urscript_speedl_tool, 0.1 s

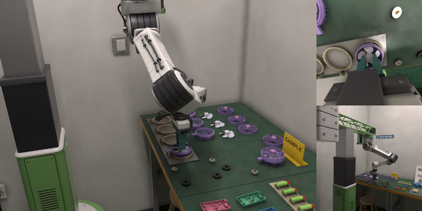R 68 620 1085, 0 100 0, 24 0 -97, 21. Base. Camera 672, -2 38 93, 100 4 0

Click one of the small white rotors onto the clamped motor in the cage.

speedl(in_tool([0.000, 0.000, 0.000, 0.00, 0.00, 0.00]), a=5)
rq_move(172)
set_base([0.000, 0.000, 0.00])
